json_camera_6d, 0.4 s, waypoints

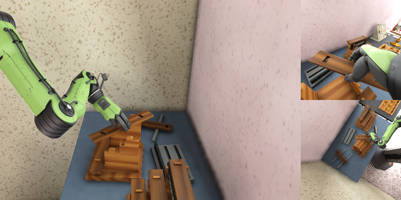R -111 96 1068, 36 71 61, 59 33 -73, 48, tips 14 14 124, 24 77 125, 6 77 125, -10 43 56. Base. Camera 800, 4 -90 -44
{"arm": {"position": [-0.111, 0.096, 1.068], "rotation": [0.725, -0.620, 0.299, 0.590, 0.334, -0.735], "gripper": 0.048, "thumb": [0.014, 0.014, 0.124], "index": [0.024, 0.077, 0.125], "middle": [0.006, 0.077, 0.125], "ring": [-0.010, 0.043, 0.056]}, "base": [0.000, 0.000, 0.000]}

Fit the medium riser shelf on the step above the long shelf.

{"arm": {"position": [-0.123, 0.091, 1.083], "rotation": [0.626, -0.669, 0.400, 0.723, 0.305, -0.620], "gripper": 0.034, "thumb": [0.016, 0.043, 0.117], "index": [0.022, 0.063, 0.123], "middle": [0.005, 0.063, 0.122], "ring": [-0.010, 0.043, 0.056]}, "base": [0.000, 0.000, -0.001]}
